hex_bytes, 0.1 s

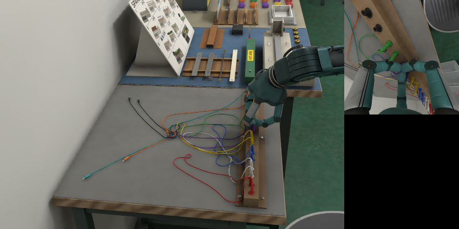R 179 640 927, -30 95 4, 33 15 -93, 0, tips 0 -9 135, 6 3 136, -9 5 135. Base. Camera 677, -3 54 84, 100 6 0

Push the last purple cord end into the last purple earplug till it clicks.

800800800800800800F5C800800800800800800800800800800800800
